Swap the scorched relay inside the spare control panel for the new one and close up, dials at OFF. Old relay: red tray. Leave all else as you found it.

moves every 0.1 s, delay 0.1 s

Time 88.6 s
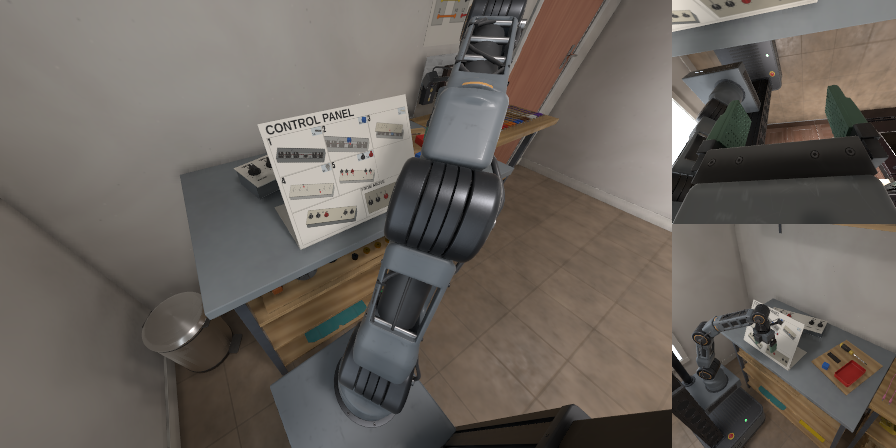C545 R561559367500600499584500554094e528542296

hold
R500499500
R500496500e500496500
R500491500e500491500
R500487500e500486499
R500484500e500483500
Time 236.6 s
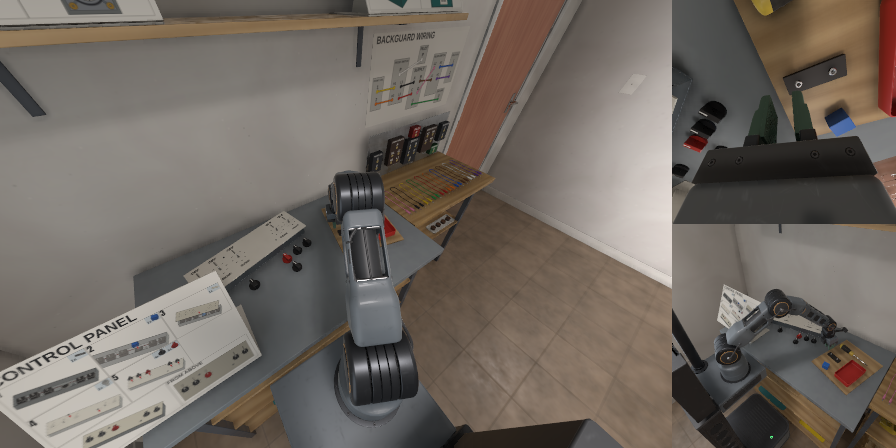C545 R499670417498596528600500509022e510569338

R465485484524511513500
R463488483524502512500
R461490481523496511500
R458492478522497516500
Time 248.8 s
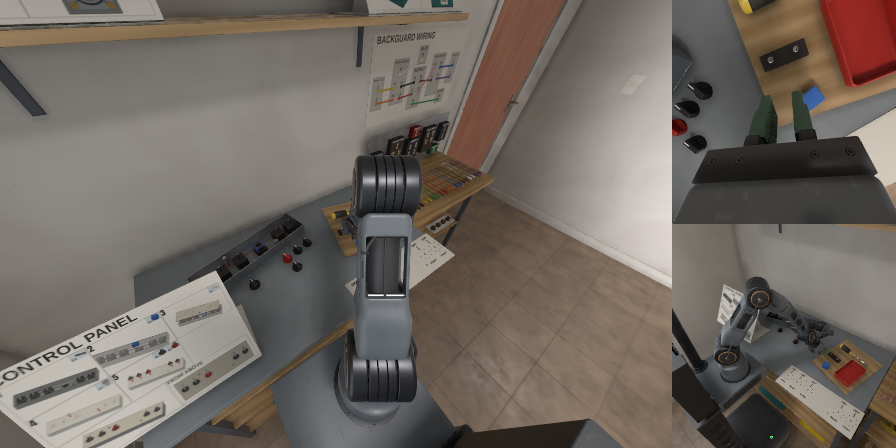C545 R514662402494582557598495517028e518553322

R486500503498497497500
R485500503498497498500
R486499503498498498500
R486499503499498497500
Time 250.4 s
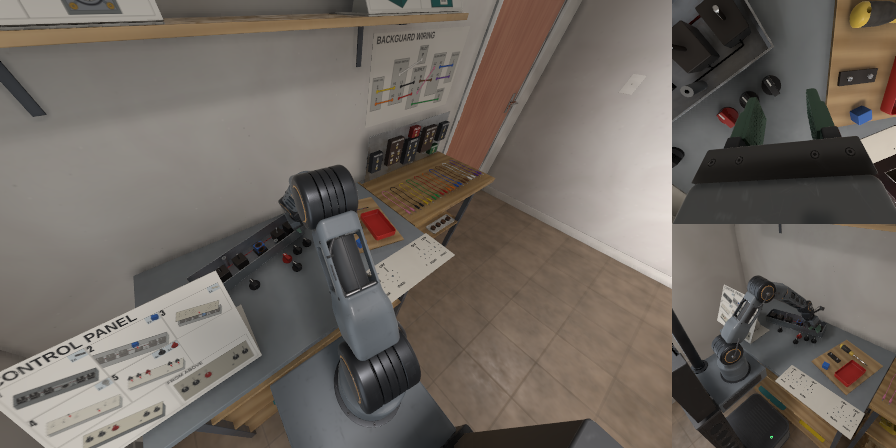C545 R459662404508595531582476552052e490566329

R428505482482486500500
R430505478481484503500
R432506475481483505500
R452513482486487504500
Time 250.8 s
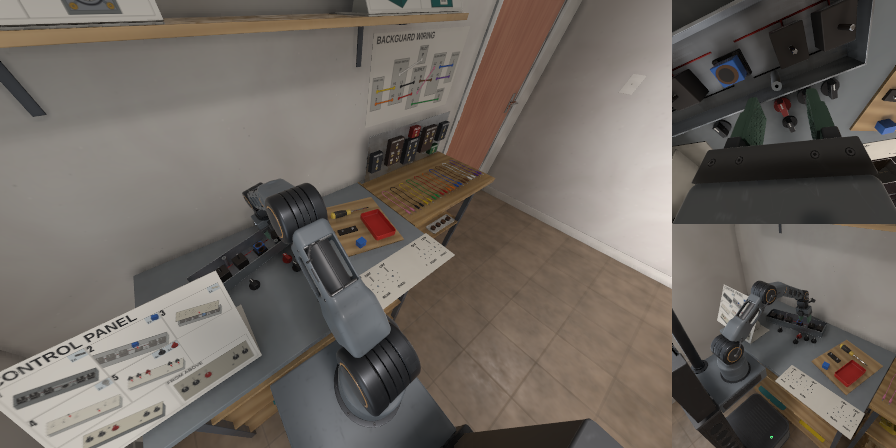C545 R433664397503600509571491570052e477580332

R478523492
R497523500
R502514501
hold
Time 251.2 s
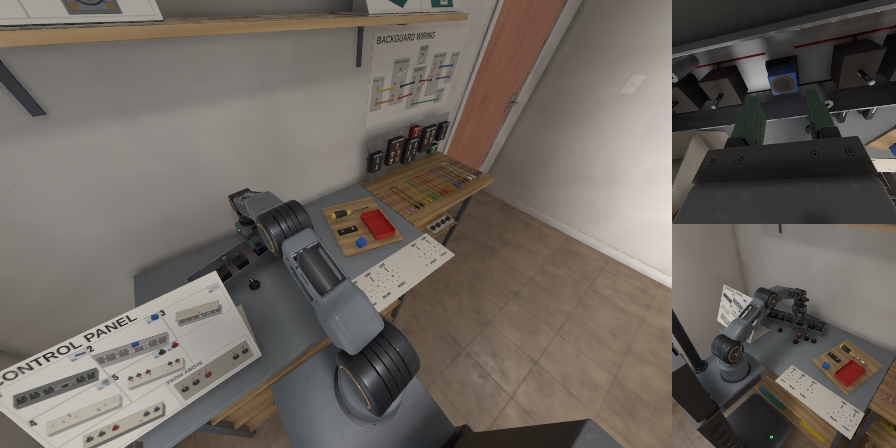C545 R424672393501600500565500576052e473588333

R501501501500500501500
hold
hold
hold
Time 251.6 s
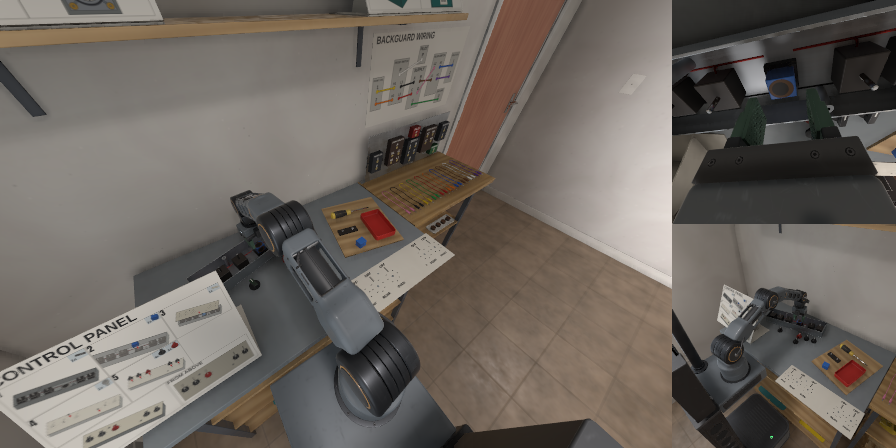C545 R424672394500600500565500576052e473588333

R497511503
R494522505500501500500
R494528504
R497523502500500500460
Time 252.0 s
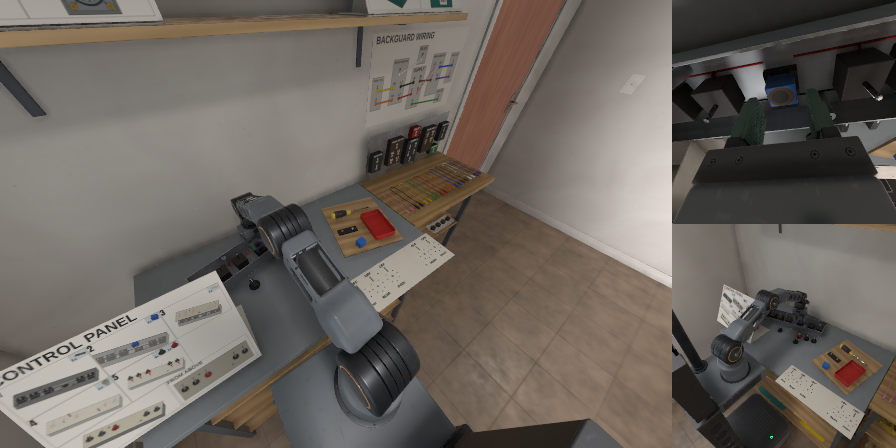C545 R423679395500600500566500575052e472595335

R500514500500500500460
R500505501500500500460
R500500501501500500460
R500499500501500500462
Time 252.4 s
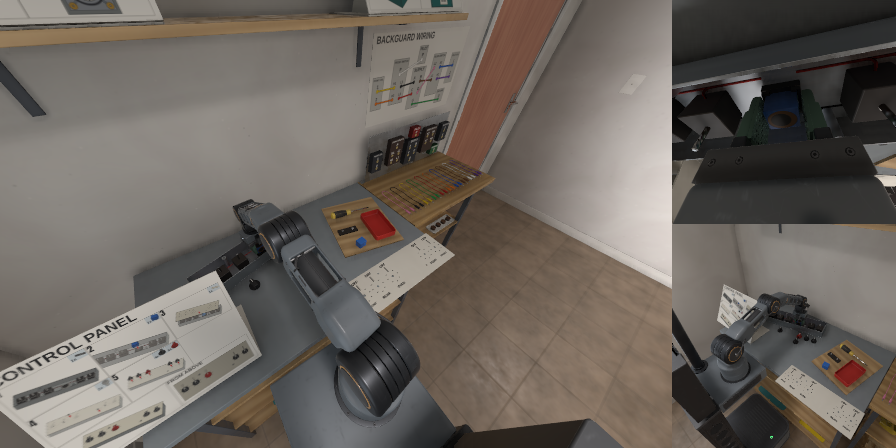C545 R422683395500600499566500576036e471597336

hold
hold
R500496500
R500491500
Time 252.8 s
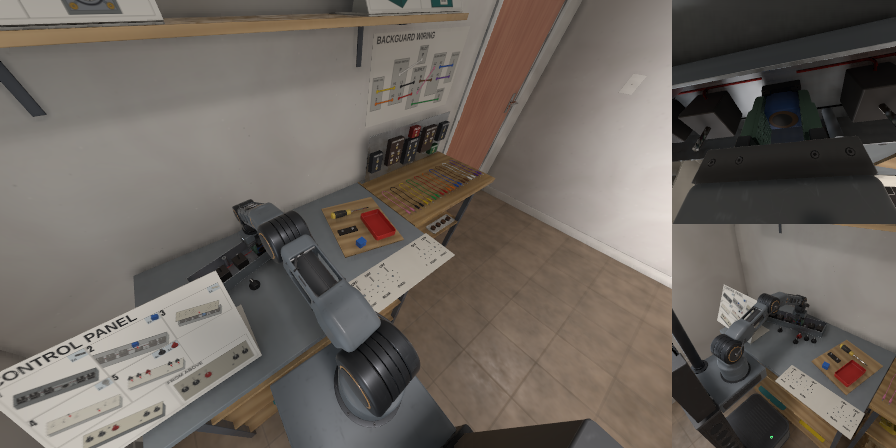C545 R422682395500600500566500576035e471597335

R501480500
R503470501500501500500
R513470503500506500500
R526479506499512500500
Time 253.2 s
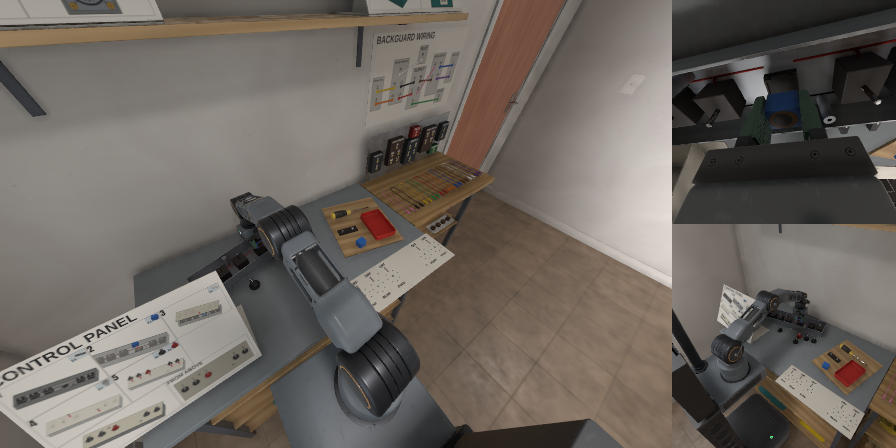C545 R424672396500600501568499573035e473590334

R541489510499519500500
R550494512500523500500
R555497513500525500500
R556498513500526500500
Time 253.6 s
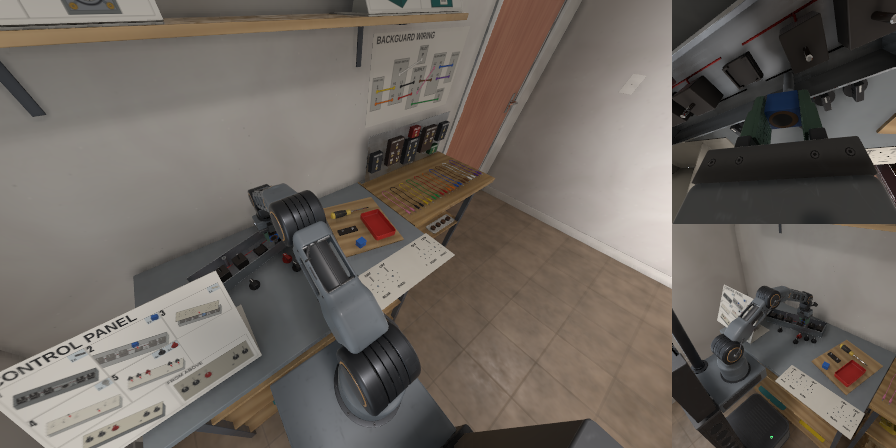C545 R443669400500600500587500549035e483580336

R555499513499526500500
R555499513500526500500
R555499514500526499500
R555499514500525499500
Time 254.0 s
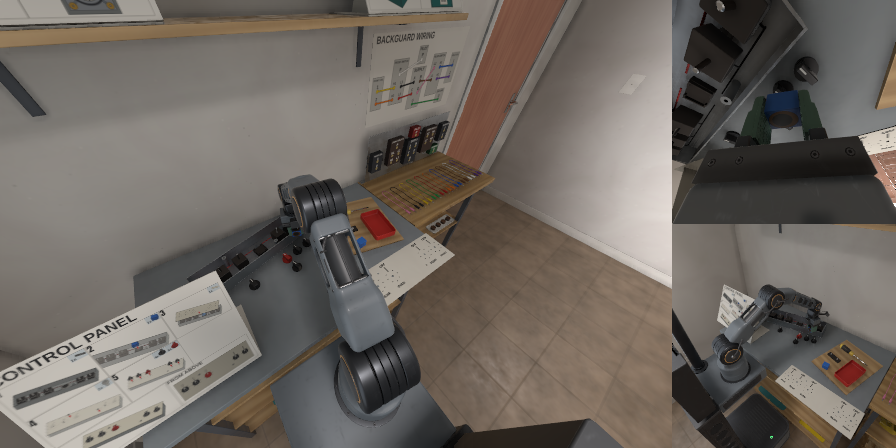C545 R466668406500600500599500513035e494575338

R556500513500525500500
R555500513500526500500
R555499513500526500500
R555500513500525500500
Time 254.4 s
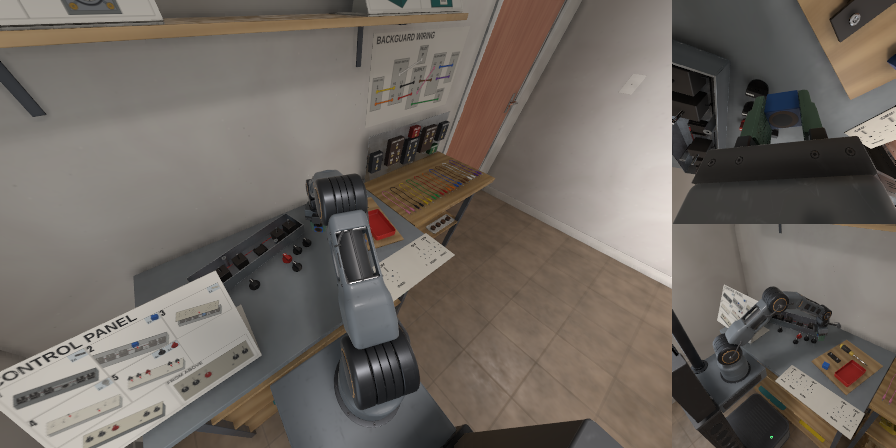C545 R489668411500600500597500476035e505574341

R556500513500525500500
R556500513500526499500
R555500513500526499500
R555501513500525500500
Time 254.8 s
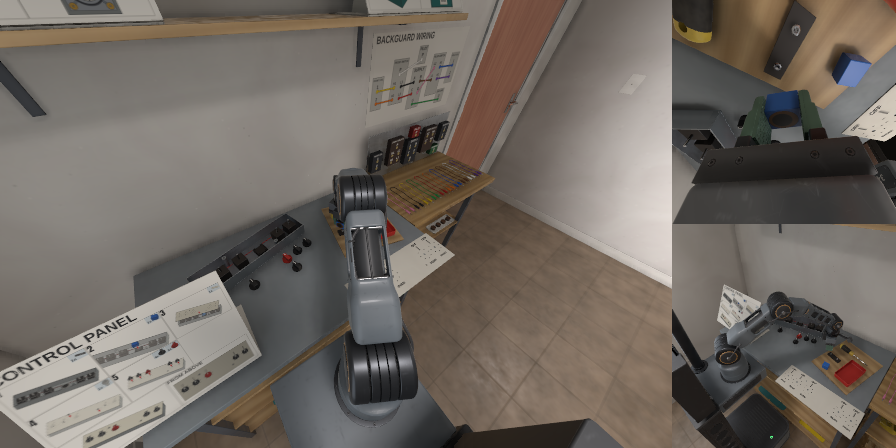C545 R515668417500600500579500439035e516576343

R555502513500525500500
R555503513500526500500
R555504513500526500500
R554504513500525500500
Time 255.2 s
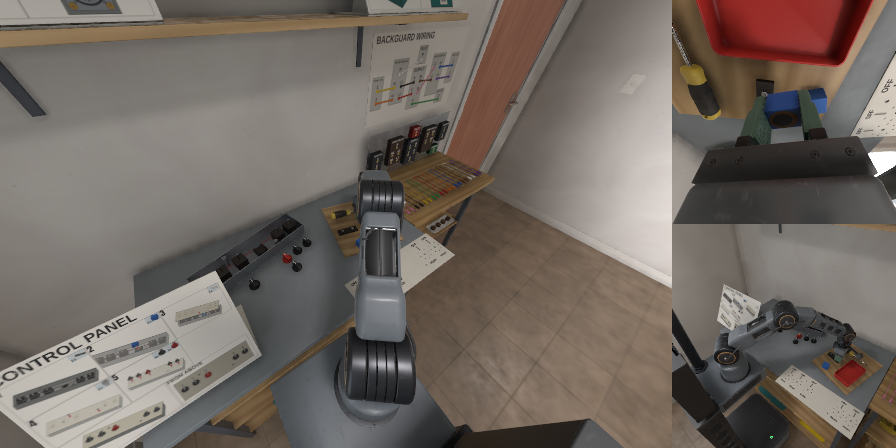C545 R535670422500600500555500417035e527582347

R547508511500521500500
R536511508500517499500
R520509505500510499500
R507505502
